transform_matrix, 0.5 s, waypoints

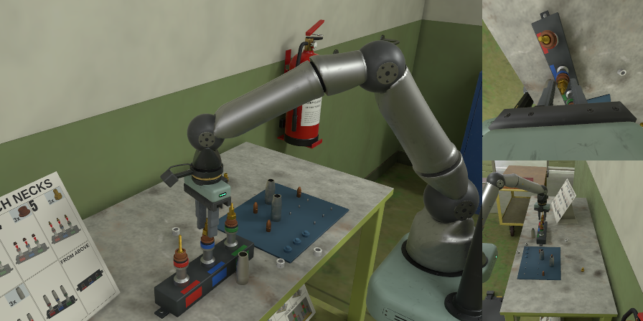R 439 394 963, 0 0 -100, 97 -23 0, 31. Base. Camera -137 1035 1525, 55 -72 -42, -79 -61 2
matrix: 0.233 0.973 -0.002 0.439 0.973 -0.233 0.003 0.394 0.002 -0.003 -1.000 0.963; gripper: 0.031
base: 0.000 0.000 0.000

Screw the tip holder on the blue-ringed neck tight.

matrix: -0.498 0.867 -0.003 0.440 0.867 0.498 0.000 0.394 0.002 -0.003 -1.000 0.961
base: 0.000 -0.001 0.000
